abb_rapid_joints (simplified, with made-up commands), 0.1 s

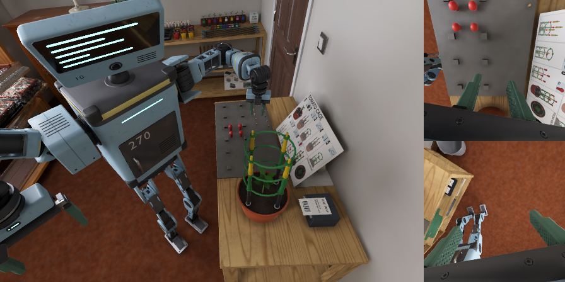R joints -6 135 29 94 134 -94 23, 374 -375 559, 3 0 -100, 0 -100 0, 110. L joints 114 105 -107 126 -93 93 -37, 243 496 261, 0 -1 -100, 85 52 -1, 42. Torso joints 521. Base. Camera 730 -242 973, -53 45 -72, 71 70 -9
T_ROB_R: MoveAbsJ [-6.1,135.2,28.9,94.1,134.1,-93.6,23.2], v10, fine, tool0;
T_ROB_R: g_MoveTo 110.0;
T_ROB_L: MoveAbsJ [114.3,105.3,-106.9,125.7,-92.9,92.9,-37.4], v10, fine, tool0;
T_ROB_L: g_MoveTo 41.6;
Set_torso [520.9];
Set_base [0.0,0.0,0.0];

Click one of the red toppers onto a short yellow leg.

T_ROB_R: MoveAbsJ [-6.3,135.3,28.9,94.0,134.1,-93.6,23.2], v10, fine, tool0;
T_ROB_L: MoveAbsJ [110.6,112.2,-110.0,127.9,-97.8,88.1,-42.1], v400, fine, tool0;
